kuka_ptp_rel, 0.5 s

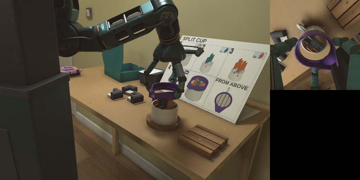R joints 76 -3 117 34 -91 127, 215 -282 129, 0 0 -100, -96 26 0, 90, tips 0 -54 152, 46 26 152, -46 27 152. Torso joints 812. Base. Camera -397 -348 341, 90 26 -34, 28 -96 2

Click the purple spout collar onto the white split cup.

PTP_REL {A1 0.04, A2 -1.25, A3 -5.82, A4 0.26, A5 6.50, A6 -2.56}
GRIP(75.1)
SET_index({index_x 1.5, index_y 0.0, index_z 0.0})
